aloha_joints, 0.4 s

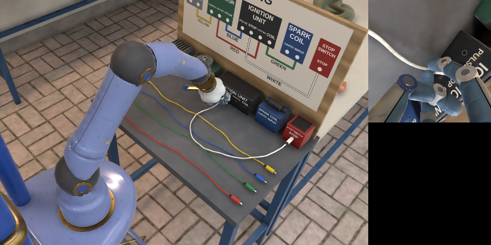R joints 21 25 23 109 -30 17 24, 627 -18 33, 55 0 -84, 84 0 55, 14, tips 0 28 99, 9 1 147, -8 1 146. Torso joints 376. Base. Camera -163 -535 910, 52 44 -73, 69 -72 5
[0.370, 0.430, 0.405, 1.901, -0.516, 0.293, 0.411, 0.10, 0.000, 0.028, 0.099, 0.009, 0.001, 0.147, -0.008, 0.001, 0.146, 0.376, 0.000, 0.000, 0.000]

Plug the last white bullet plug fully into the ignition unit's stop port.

[0.381, 0.469, 0.427, 1.847, -0.553, 0.317, 0.435, 0.00, 0.000, 0.027, 0.100, 0.000, 0.004, 0.141, 0.001, 0.008, 0.141, 0.376, 0.000, 0.000, 0.000]
